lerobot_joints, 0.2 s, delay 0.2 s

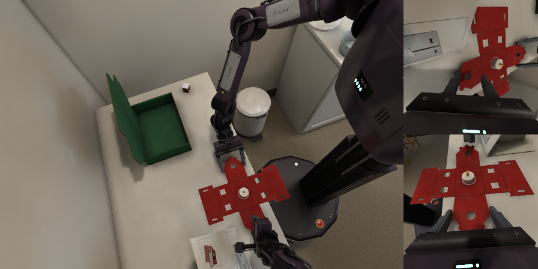R joints 54 34 -121 66 -7 29 -146, 386 -92 18, -8 72 -69, 99 11 0, 87. L joints 52 52 -105 91 -27 -2 -72, 373 158 58, 5 -45 -89, -20 -88 43, 49. Torso joints 936. Base. Camera 494 212 994, -1 -44 -90, -98 19 -9
{"right_j1.pos": 53.6, "right_j2.pos": 33.6, "right_j3.pos": -121.1, "right_j4.pos": 66.3, "right_j5.pos": -6.9, "right_j6.pos": 29.4, "right_j7.pos": -145.6, "right_grip.pos": 79, "left_j1.pos": 51.6, "left_j2.pos": 51.6, "left_j3.pos": -104.6, "left_j4.pos": 91.3, "left_j5.pos": -27.2, "left_j6.pos": -2.0, "left_j7.pos": -72.0, "left_grip.pos": 44, "t1.pos": 935.5, "forward.pos": 0.0, "left.pos": 0.0, "turn_left.pos": 0.0}

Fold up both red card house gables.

{"right_j1.pos": 53.4, "right_j2.pos": 33.4, "right_j3.pos": -121.1, "right_j4.pos": 65.8, "right_j5.pos": -6.9, "right_j6.pos": 29.7, "right_j7.pos": -145.6, "right_grip.pos": 76, "left_j1.pos": 48.0, "left_j2.pos": 48.8, "left_j3.pos": -102.6, "left_j4.pos": 82.9, "left_j5.pos": -26.4, "left_j6.pos": 1.4, "left_j7.pos": -59.1, "left_grip.pos": 33, "t1.pos": 936.2, "forward.pos": 0.0, "left.pos": 0.0, "turn_left.pos": 0.0}
